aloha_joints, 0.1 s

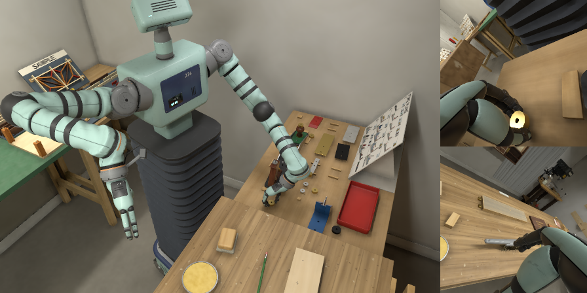R joints 30 114 -28 118 -121 73 -136, 397 -467 420, 0 0 -100, 87 -50 0, 81, tips 13 -10 103, 18 89 104, 3 90 105. L joints 42 16 -41 45 108 -94 -76, 429 106 15, -1 0 -100, 50 87 0, 22, tips 13 -22 105, 20 -56 106, 6 -56 106. Torso joints 433. Base. Camera 946 -677 1081, -55 54 -63, 72 69 -5
[0.727, 0.286, -0.721, 0.780, 1.880, -1.648, -1.332, 0.27, 0.013, -0.022, 0.105, 0.020, -0.056, 0.106, 0.006, -0.056, 0.106, 0.522, 1.987, -0.485, 2.058, -2.120, 1.273, -2.378, 1.00, 0.013, -0.010, 0.103, 0.018, 0.089, 0.104, 0.003, 0.090, 0.105, 0.433, 0.000, 0.000, 0.000]

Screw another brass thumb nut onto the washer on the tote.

[0.728, 0.286, -0.720, 0.778, 1.880, -1.648, -1.333, 0.08, 0.013, -0.029, 0.103, 0.020, -0.052, 0.106, 0.005, -0.053, 0.104, 0.522, 1.986, -0.485, 2.058, -2.122, 1.274, -2.378, 1.00, 0.013, -0.010, 0.103, 0.018, 0.089, 0.104, 0.003, 0.090, 0.105, 0.433, 0.000, 0.000, 0.000]
